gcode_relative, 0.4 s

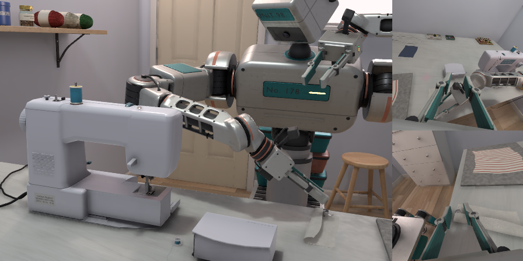R 512 90 64, -23 77 -59, 96 28 -1, 32. L 506 54 360, 78 -36 -52, -40 -92 5, 34. Camera 1520 37 452, -94 -26 -24, -28 96 4

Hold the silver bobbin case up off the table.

T1 G91 G1 X-2.1 Y5.2 Z-7.8 A0.1 B0.2 C0.6 S32.5
T2 G91 G1 X0.0 Y0.2 Z0.0
